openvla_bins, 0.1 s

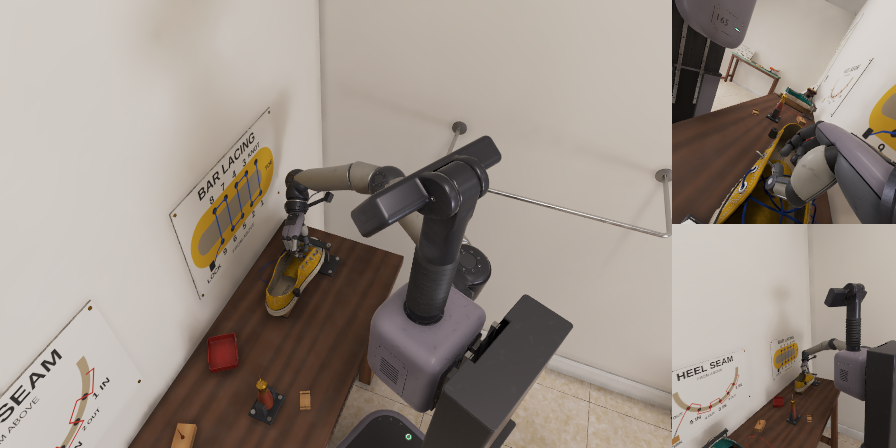R -87 83 1276, 27 90 35, -42 43 -80, 5, tips 14 27 91, 15 52 92, 5 36 62, -8 34 56. Base. Camera 1098, 0 -69 -73

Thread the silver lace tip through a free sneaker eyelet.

128 125 127 131 122 132 15 128 128 128 128 128 128 128 128 128 128 128 128 128 128 128
